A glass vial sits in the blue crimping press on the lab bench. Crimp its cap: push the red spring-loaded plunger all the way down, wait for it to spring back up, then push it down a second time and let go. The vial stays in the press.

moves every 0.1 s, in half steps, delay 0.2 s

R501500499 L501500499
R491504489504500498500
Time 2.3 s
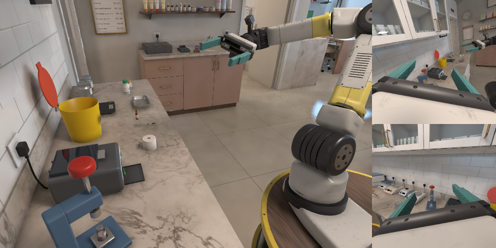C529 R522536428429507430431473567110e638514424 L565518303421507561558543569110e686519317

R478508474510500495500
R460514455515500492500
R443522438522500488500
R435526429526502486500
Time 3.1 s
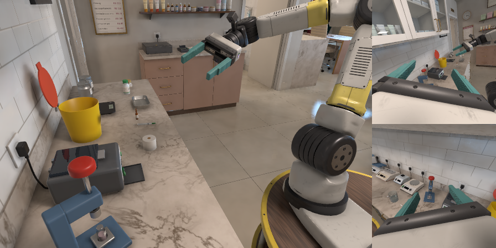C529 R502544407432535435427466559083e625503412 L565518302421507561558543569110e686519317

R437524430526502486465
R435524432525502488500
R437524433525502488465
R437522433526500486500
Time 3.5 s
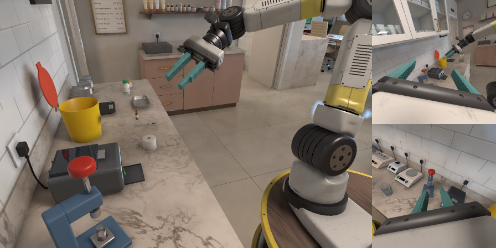C529 R487550391436554445423463552028e613498406 L565518302421507561558543570110e686519317

R437522430526500486500
R438524431525502488500
R438524431525502488500
R437522433525500488500
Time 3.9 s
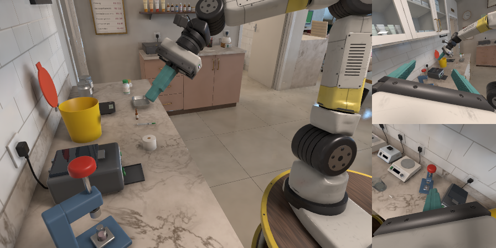C529 R472555376443571458419462545000e598495399 L565518302421507561558543570110e686519317

R438522434525500488500
R438522434525502488500
R438522434525502488500
R444522437524500489500
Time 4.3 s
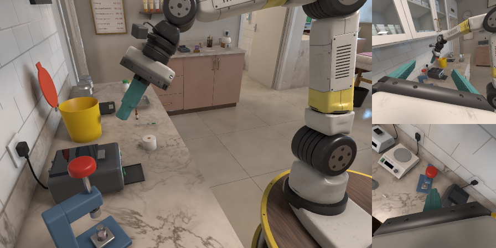C529 R457561361451583473415462538000e577496391 L565518302421507561558543570110e686519317

R450518445521500489500
R460514458517502491500
R472510471513502495500
R485504484507500498500
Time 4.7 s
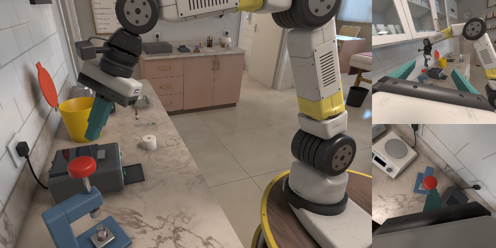C529 R445565349459590488412465532000e558501380 L565518302421507561558543570110e686519317

hold
hold
hold
hold
